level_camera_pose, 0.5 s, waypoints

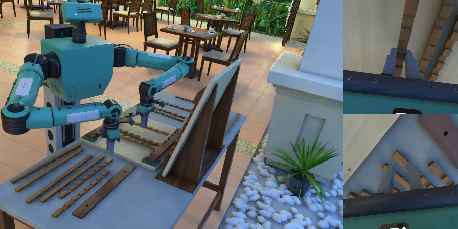R -185 794 1230, 0 100 0, 48 0 -88, 26. L -51 788 1501, 0 100 1, -44 1 -90, 17. Base. Camera 863, 5 43 90, 99 -13 0
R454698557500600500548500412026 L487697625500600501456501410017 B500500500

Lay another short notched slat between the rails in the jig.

R445698540500600500577500436026 L485697619500600500456500410009
